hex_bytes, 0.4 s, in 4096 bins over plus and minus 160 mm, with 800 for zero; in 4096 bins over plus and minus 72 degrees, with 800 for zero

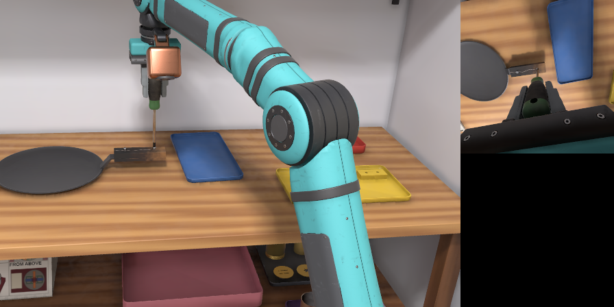R -153 435 1277, -1 100 2, 97 1 26, 32. Camera 636, 2 42 91, 100 -6 0

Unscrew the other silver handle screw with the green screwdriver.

76896773E7AD80CA39CD1
